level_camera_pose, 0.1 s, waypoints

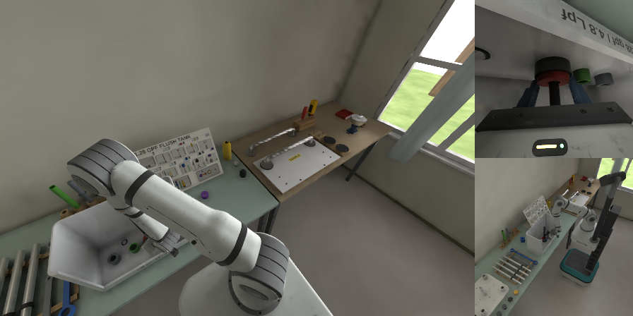R -394 799 303, -64 70 31, -43 0 -90, 56. Base. Head -32 45. Camera 848, 0 71 71, 100 0 0
R402700326436570531457500410056 B500500500 E500500

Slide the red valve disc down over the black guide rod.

R402700326436570531457500410071 E501500
